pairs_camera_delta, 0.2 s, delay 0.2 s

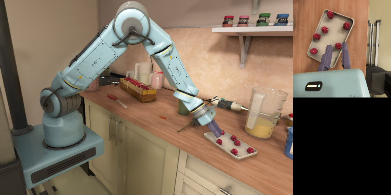R 265 135 617, 57 80 -16, -54 23 -81, 25. Base. Camera 1269, 5 -95 -31

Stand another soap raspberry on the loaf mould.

position x=+7 y=+21 z=+7 rotation rx=+0.0 ry=+0.1 rz=+0.1 | base forward=+0 left=+0 turn_left=+0.0
